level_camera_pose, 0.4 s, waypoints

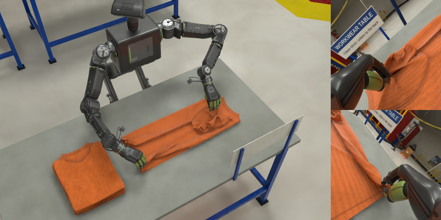R -149 1682 1039, 30 95 -11, 89 -32 -33, 0, tips 16 44 122, 22 58 125, 4 55 123, -13 52 122, -28 54 110. L 247 1659 1395, 10 96 -28, -33 29 90, 0, tips 15 -42 123, 21 -54 125, 5 -52 125, -12 -51 122, -27 -53 109. Base. Camera 1721, -1 77 64, 100 1 0
R463921510530595489589468467000t500500500i500500500m500500500r500500500l500500500 L562915599510596472467529590000t500500500i500500500m500500500r500500500l500500500 B500500500

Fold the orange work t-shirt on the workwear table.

R463922510529595489589469466000t501513494i499488496m500499499r500501500 L562919600510596472467529590000t501500500i500502499m499500500
